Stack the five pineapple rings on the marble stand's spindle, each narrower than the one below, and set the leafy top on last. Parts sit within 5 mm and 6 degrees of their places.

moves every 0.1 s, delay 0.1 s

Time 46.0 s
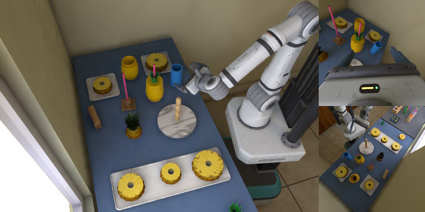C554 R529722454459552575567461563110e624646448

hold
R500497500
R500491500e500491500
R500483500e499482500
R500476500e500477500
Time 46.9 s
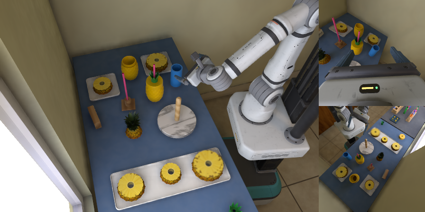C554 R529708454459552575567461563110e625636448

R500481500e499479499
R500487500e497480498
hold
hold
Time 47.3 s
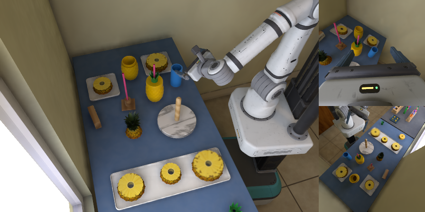C554 R529702454459552575567461563110e625627448

hold
hold
hold
R502503495498504501460
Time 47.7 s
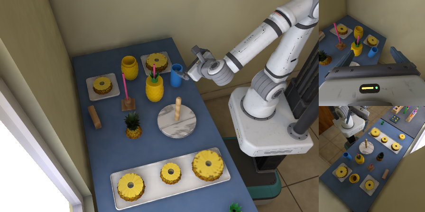C554 R529702454459552575567461563110e624626447

R505508489495508503460
R506515483493512504460
R508520481491515505462
R508523481490516505500
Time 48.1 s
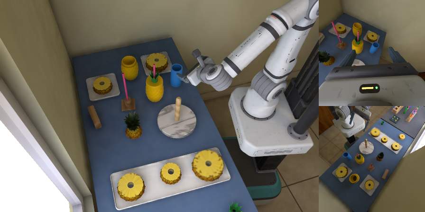C554 R531706449467556576576469556093e620626445

R508523481490516505500
R508523481490516505500
R507523481490516505500
R507523481490516504500
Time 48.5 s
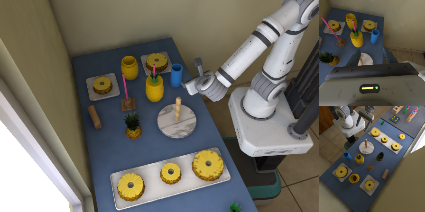C554 R534716441480564574590482540068e611626440

R507523481490516504500
R507523480490516505500
R508523480490516505500
R508523481490516505500
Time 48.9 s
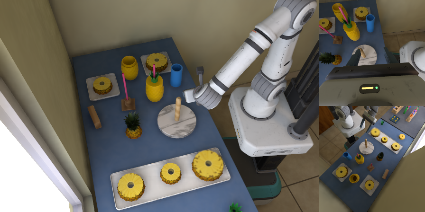C554 R537726433492573567598494519068e604627435

R507523480490516505500
R507523480490516505500
R507523479490516505500
R506523479490516505500
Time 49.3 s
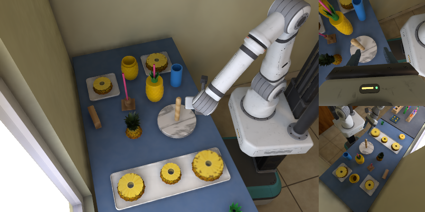C554 R540736424501582557600502495068e599629431

R506522479490516505500
R506522479490516505500
R506522479490516505500
R506522478490516505500
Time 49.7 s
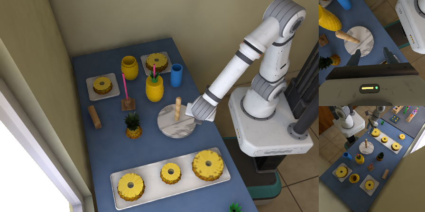C554 R543746415506589544595508471068e595630428

R506521478490516505500
R506521478490516505500
R506521478490516505500
R505521478490516505500
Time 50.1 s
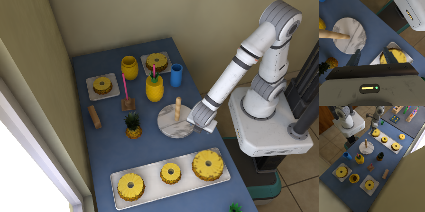C554 R545755406508595530585509448068e592631426

R505521477490516505500
R505520477490516505500
R505519477490516505500
R505519477490516505500
